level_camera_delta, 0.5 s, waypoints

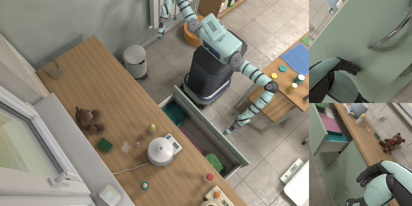R 33 1474 1160, 0 100 0, -44 0 -90, 36, tips 13 15 104, 17 64 105, 3 64 106. L 526 1778 459, -12 99 -11, 75 16 64, 81, tips 13 10 103, 18 -89 104, 3 -91 105. Base. Camera 1883, -1 93 38, 100 1 0

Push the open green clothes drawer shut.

R500500500500500500499t500500500i501500500m500500500 L454502460494500506499t500500500i500500500m500496499 B500500500
